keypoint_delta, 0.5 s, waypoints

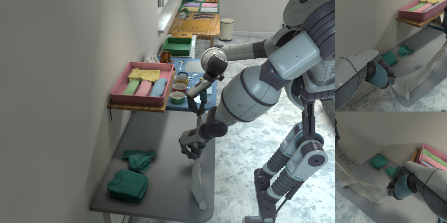R 150 809 1204, 14 97 -19, -99 14 -5, 0, tips 20 50 154, 29 64 155, 6 59 153. L 107 810 892, 19 97 13, 93 -14 -33, 0, tips 21 -49 153, 31 -62 155, 6 -60 154. Base. Camera 1892, -1 56 83, 100 1 0

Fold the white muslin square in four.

R488529504485504502476501501t505533485i499475489m501494497 L487529502486503503477501507t504467485i497522490m500509495 B500500500
